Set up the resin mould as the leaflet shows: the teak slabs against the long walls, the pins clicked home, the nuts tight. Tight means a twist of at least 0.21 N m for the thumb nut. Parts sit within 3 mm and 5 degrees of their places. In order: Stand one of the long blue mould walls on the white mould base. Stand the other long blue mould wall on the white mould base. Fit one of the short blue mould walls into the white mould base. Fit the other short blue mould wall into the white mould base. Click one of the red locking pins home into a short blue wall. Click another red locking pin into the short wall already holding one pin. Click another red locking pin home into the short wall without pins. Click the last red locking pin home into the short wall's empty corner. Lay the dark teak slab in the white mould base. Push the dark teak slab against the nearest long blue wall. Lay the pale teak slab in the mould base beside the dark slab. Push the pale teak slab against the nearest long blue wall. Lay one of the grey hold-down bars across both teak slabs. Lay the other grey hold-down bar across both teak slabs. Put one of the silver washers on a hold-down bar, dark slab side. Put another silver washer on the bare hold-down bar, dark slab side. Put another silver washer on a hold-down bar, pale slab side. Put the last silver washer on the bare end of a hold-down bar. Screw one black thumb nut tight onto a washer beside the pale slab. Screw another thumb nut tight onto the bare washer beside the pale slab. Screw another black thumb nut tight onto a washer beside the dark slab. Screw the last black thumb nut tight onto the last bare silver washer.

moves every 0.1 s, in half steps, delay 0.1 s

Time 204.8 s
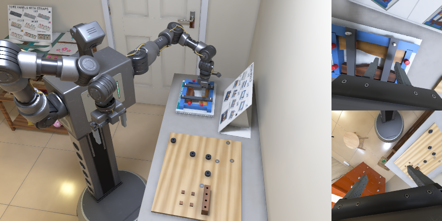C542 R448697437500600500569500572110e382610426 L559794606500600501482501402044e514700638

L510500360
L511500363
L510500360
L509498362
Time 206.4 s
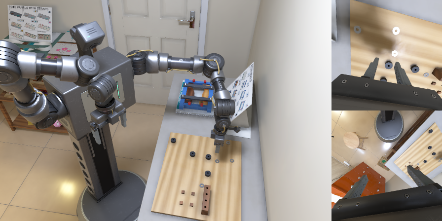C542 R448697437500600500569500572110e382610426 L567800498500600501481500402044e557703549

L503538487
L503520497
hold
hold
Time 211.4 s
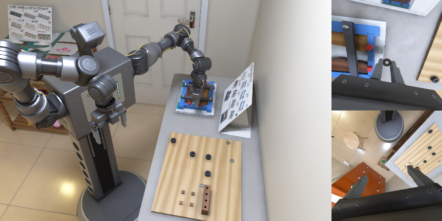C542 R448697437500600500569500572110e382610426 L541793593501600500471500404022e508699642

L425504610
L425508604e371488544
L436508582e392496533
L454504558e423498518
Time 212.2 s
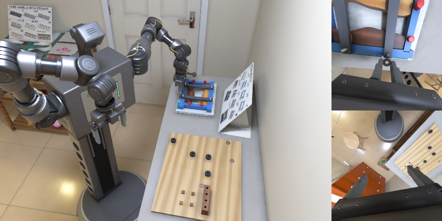C542 R448697437500600500569500572110e382610426 L521795621501600500471501404022e477696652

hold
hold
L505504497
L512508495
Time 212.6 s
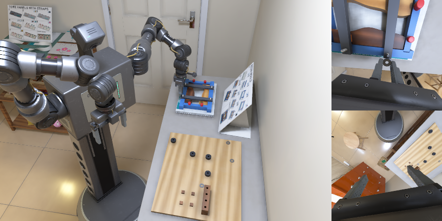C542 R448697438500600500569500572110e382610426 L521795621501600500471501404022e478696652

L517512496
L515512498
L508512497
L503510497
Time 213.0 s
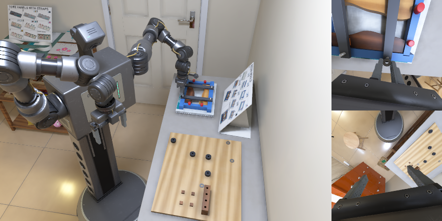C542 R448697437500600500569500572110e382610426 L524797621501600500471500404022e482698652

L500510500
L500508500
L500506500
hold
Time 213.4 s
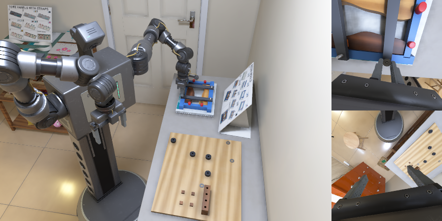C542 R448697437500600500569500572110e382610426 L524799620501600500471500404022e482698652

hold
hold
L500506500
L500514500
L500514500
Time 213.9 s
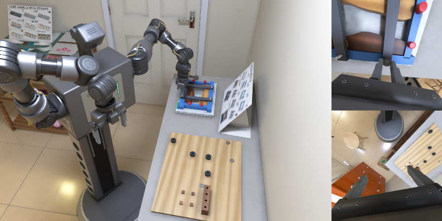C542 R448697437500600500569500572110e382610426 L524801620501600500471501404022e483699651

L500508500500500500511
hold
hold
hold
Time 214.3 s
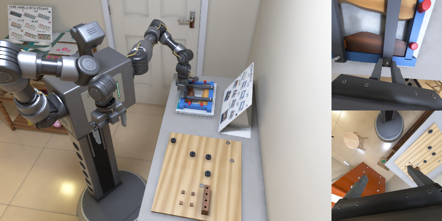C542 R448697437500600500569500572110e382610426 L524802620501600500471501404033e483700651

L500498500
L500488500
L501476496
L510462479e510490498
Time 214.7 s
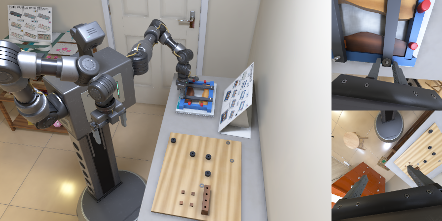C542 R448697438500600500569500572110e382610426 L525801620501600500471500404033e483698651

L523458459500500500511
L542470428500502500500
L557488401
L563498382502504501500e634510447
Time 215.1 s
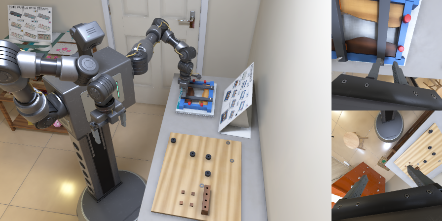C542 R448697438500600500569500572110e382610426 L531794609502600500470500405041e497697647

L561500375e636512433
L554500372500504500500e631510420
L548498372500504500500
L542498372500504500500
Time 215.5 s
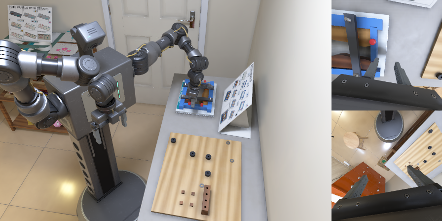C542 R448697438500600500569500572110e382610426 L543794583501600501468501405044e525699631

L538498371499504502500
L534500370499504502500
L530500372500504500500e581498383
L524498369e571498376
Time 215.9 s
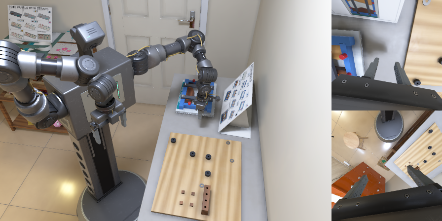C542 R448697437500600500569500572110e382610426 L551794557500600500465500406044e545699607

L517498368498504499500e560494374
L508500369e548498372
L507498371500504500500
L501498368500504500500
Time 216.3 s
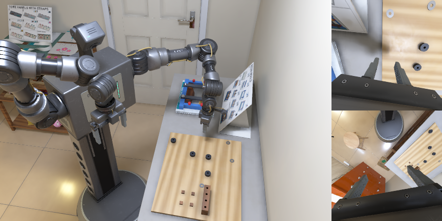C542 R448697437500600500569500572110e382610426 L555794529501600500463500407044e555699580

L497498367
L490500369500504500500
L484500366
L478498364497504500500
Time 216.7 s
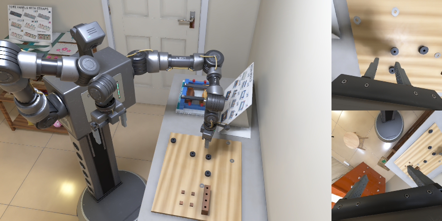C542 R448697437500600500569500572110e382610426 L554794501500600501460501408044e558700552

L475500364498504499500
L471506366500504500500e467504370
L466514369e457506370
L467524389498502499500
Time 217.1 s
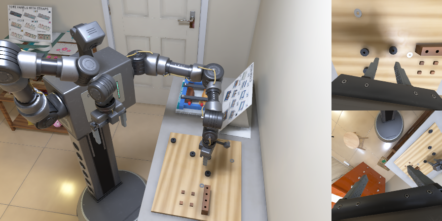C542 R448697437500600500569500572110e382610427 L548795473500600501458501409044e551702524

L473530415498502499500
L484522451
L494510479
L500502494
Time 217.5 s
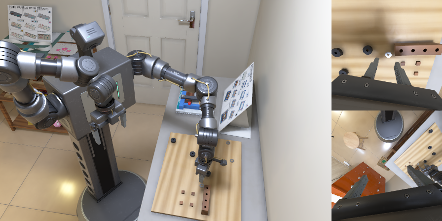C542 R448697437500600500569500572110e382610426 L543799457500600501457501410044e545705512

hold
hold
hold
L500514500500490500495
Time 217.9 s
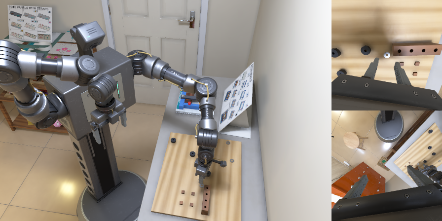C542 R448697437500600500569500572110e382610426 L543799457500600500457500410044e545705512

L500528500500480500500
L499536502
L500538500500494500500
L500540500
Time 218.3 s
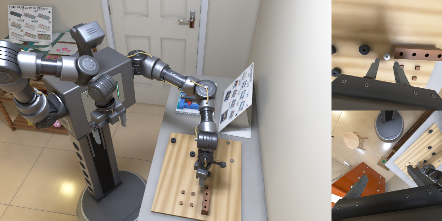C542 R448697437500600500569500572110e382610426 L543805457500600500466500406039e544710511

L500540500
L500534500
L499526502
L500514500
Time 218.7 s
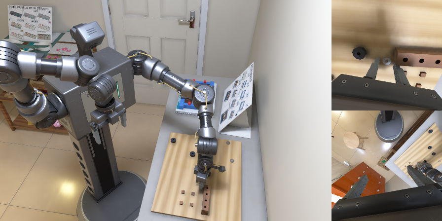C542 R448697437500600500569500572110e382610426 L543813457500600500466500406039e542715510

L500506500
hold
hold
L500500500500500500473
hold
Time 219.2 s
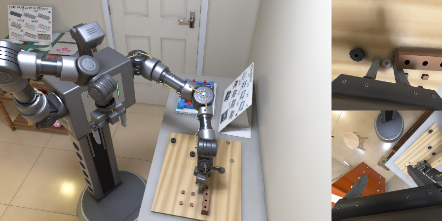C542 R448697437500600500569500572110e382610426 L543814457500600500466500406039e542716510

hold
hold
hold
hold
L499492502
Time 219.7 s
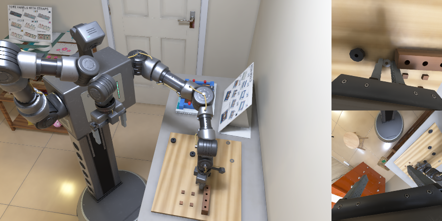C542 R448697437500600500569500572110e382610426 L543814457500600500466500406023e542716510

L499480502
L500458500
L500434500
L500422500
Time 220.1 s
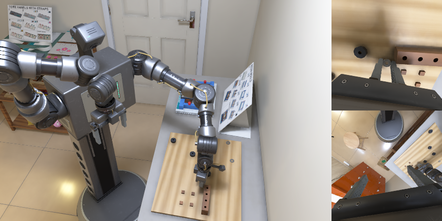C542 R448697437500600500569500572110e382610426 L543806457500600500466500406023e544711512

L500424500500500500500e511438502
L500440500e507442498
L500466500e502464501
L500488500
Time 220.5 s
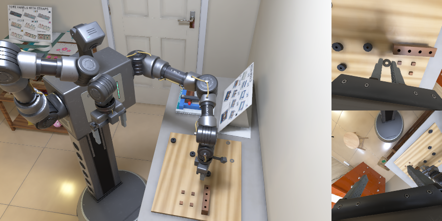C542 R448697437500600500569500572110e382610426 L543794457500600500466500406023e546700512

L500498500
hold
hold
hold
L501500517
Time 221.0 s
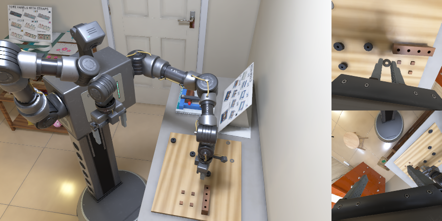C542 R448697437500600500569500572110e382610426 L543794457500600500466500406023e546700512

L507500538
L513500573
L517500602
L517500624
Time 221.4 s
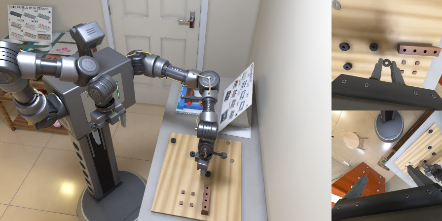C542 R448697437500600500569500572110e382610426 L546794470501600500466500406023e552699526

L516498634
L513498637
L511500637e517490629
L508500637
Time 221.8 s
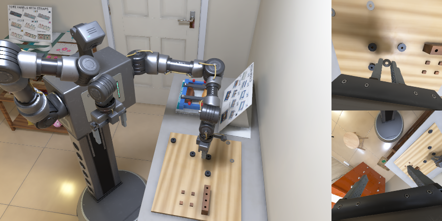C542 R448697438500600500569500572110e382610426 L548793495501600499466500406023e558698553

L506500638
L505500640
L502500637
L499500638
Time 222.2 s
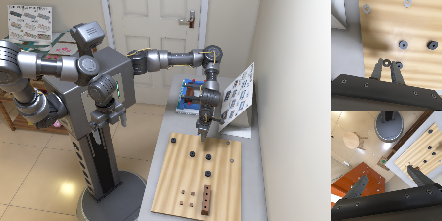C542 R448697437500600500569500572110e382610426 L549793524500600500466500406023e555698582

L495500636
L492500634
L491500638
L489500637
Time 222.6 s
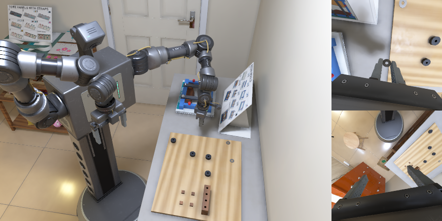C542 R448697437500600500569500572110e382610426 L548793553500600500466500406023e542699611

L487500637
L484500634e393506611
L482500633e388510598
L478502632e389496584
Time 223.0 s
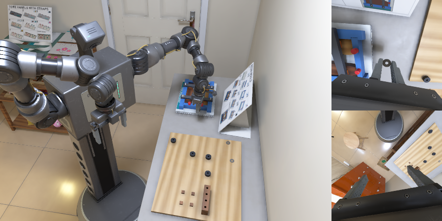C542 R448697438500600500569500572110e382610426 L545793581500600499466500406023e520700634

L477500636e386488573
L475498635
L472500632
L468500634
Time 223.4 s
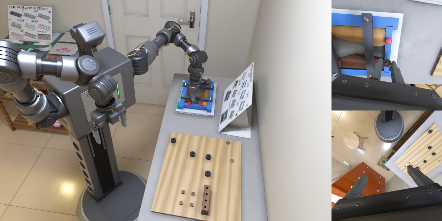C542 R448697438500600500569500572110e382610426 L540793610500600500466500406023e497697647

L466500633e407488533
L465504631e418494524
L465510629e433494516
L468508610e451490510
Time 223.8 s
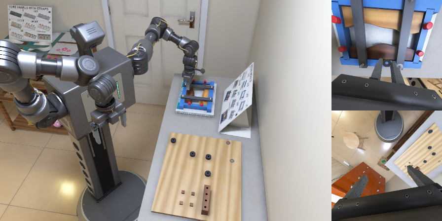C542 R448697437500600500569500572110e383610426 L533794637500600499466500406023e480695652

L473504585e465494507
L484500552e482496503
L493500523e493494502
Le496500502
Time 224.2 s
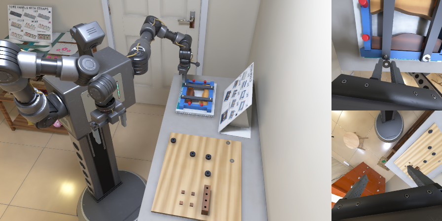C542 R448697438500600500569500572110e382610426 L528795653500600500466500406022e475694653

hold
hold
hold
L508504497
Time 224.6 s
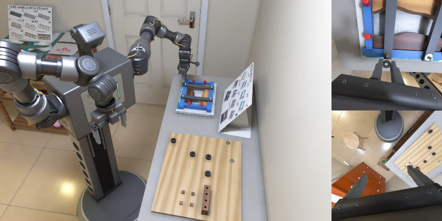C542 R448697437500600500569500572110e382610427 L528795653500600500466500406022e475694653

L515508495500500497500
L519510493
L517510493500500497500
L510510495498500499500
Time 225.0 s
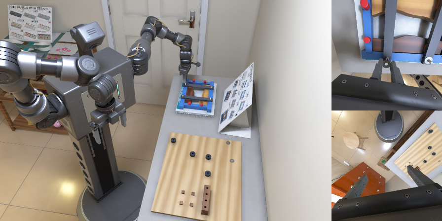C542 R448697437500600500569500572110e382610427 L531797652502600500466500406022e477696652

L504510498
L500510500
L498510499
hold
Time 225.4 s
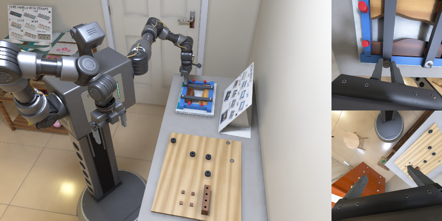C542 R448697437500600500569500572110e382610427 L531799652502600499466500406022e478697652

hold
hold
L500508500
L500514500
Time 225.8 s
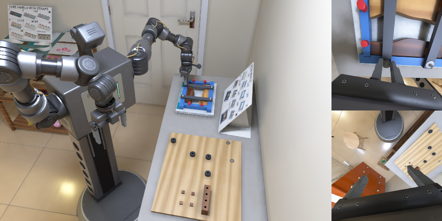C542 R448697437500600500569500572110e382610427 L531800652502600499466500406022e479698652

L500514500
L500508500500500500512
hold
hold
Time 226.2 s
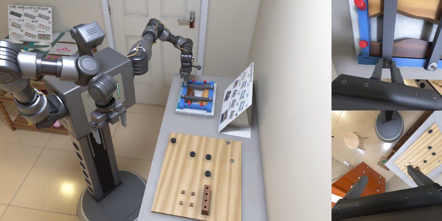C542 R448697437500600500569500572110e382610427 L531802652502600499466500406024e479699652

hold
L500498500
L500488500
L501476496
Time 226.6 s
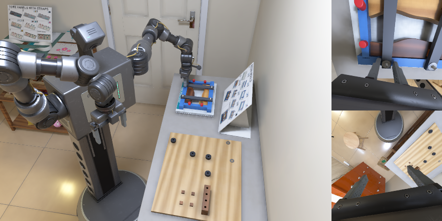C542 R448697438500600500569500572110e382610427 L531801652502600499466500406034e479698652

L507462480500504500500
L514458457500508500511
L526470425500512500500e524490497
L536488396500516500500e546506490
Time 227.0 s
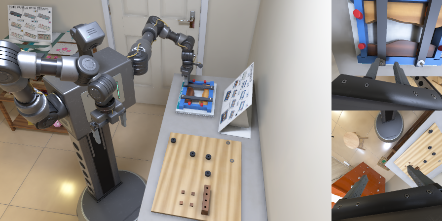C542 R448697437500600500569500572110e382610427 L534794643502600499461500408045e481694652

L546498378502520501500e574512482
L547500371502522501500e588512476
L548500369500522500500e596512467
L546500368500522500500e601514458
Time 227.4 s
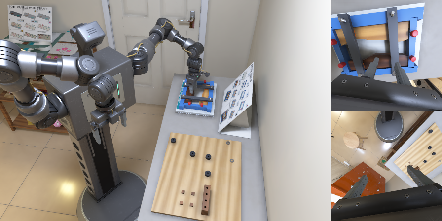C542 R448697438500600500569500572110e382610426 L544794617502600500448501415045e498697647

L544498371500520500500
L545498369499520502500
L545500369499520502500
L545500369500522500500
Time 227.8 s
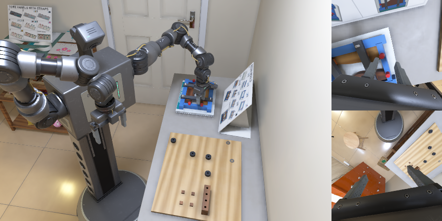C542 R448697438500600500569500572110e382610426 L554794590501600499436500423045e521698634

L545500369500522500500
L545498369500522500500
L546498368500522500500
L546498368500520500500e580498384
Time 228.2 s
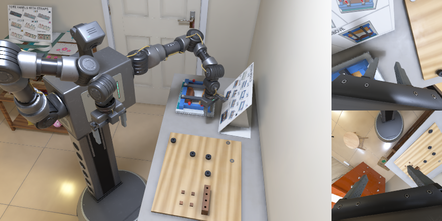C542 R448697438500600500569500572110e382610426 L564793562501600500424501435045e541700613

L545500372500520500500e568496379
L548498369500522500500
L544500371500522500500
L545498369500520500500
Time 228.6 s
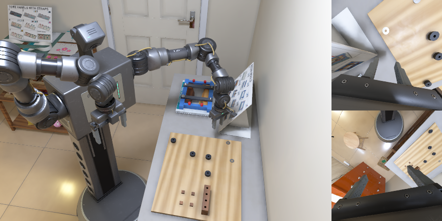C542 R448697437500600500569500572110e382610427 L574794535500600500415500447045e554699587

L545498369500520500500
L545502369500522500500
L543516378500520500500
L538532393500518500500
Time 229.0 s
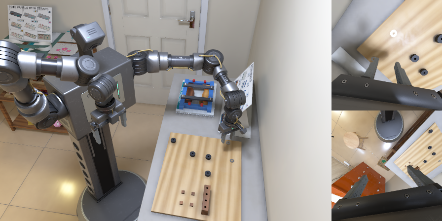C542 R448697437500600500569500572110e382610427 L583795508499600500408499460045e558701557

L529550419500514497500
L519556448500508497500
L510546479
L504526498498502499500
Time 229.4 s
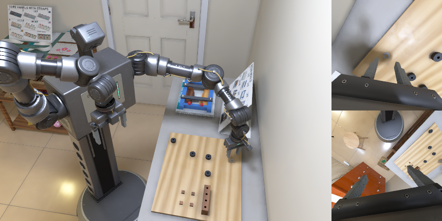C542 R448697437500600500569500572110e382610427 L587805496500600501406500466045e555708539

L502510504
hold
hold
hold
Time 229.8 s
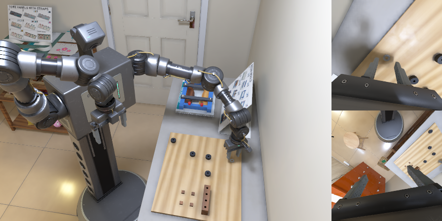C542 R448697437500600500569500572110e382610427 L588806496500600500406500467045e555709540

L500518500500506500494
L500534500500514500500
L500540500500514500500
L500532500500510500500
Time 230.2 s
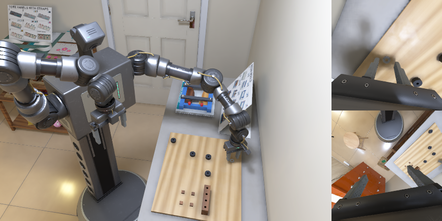C542 R448697437500600500569500572110e382610427 L588812496500600500403500474039e554712538

L500520500
hold
hold
L500500500500500500474
hold
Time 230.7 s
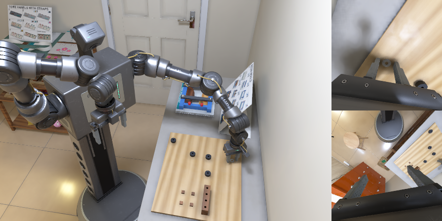C542 R448697437500600500569500572110e382610427 L588814496500600500403500476039e554714537

hold
hold
hold
hold
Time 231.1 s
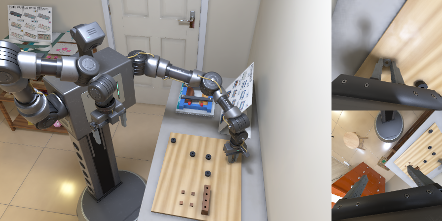C542 R448697437500600500569500572110e382610427 L588814496500600500403500476022e554714537

L499498502
L499486502
L500470500
L500444500
L500426500
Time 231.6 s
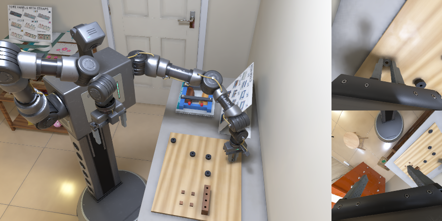C542 R448697437500600500569500572110e382610427 L588810496500600500403500476022e555710539

L500420500
L499430502
L500454500
L500478500
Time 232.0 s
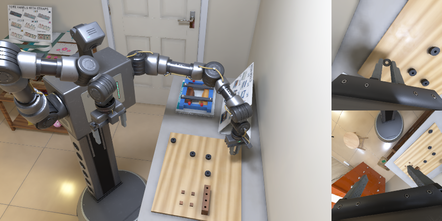C542 R448697437500600500569500572110e382610427 L588795496500600500403500476022e557701543

L500494500
hold
hold
hold
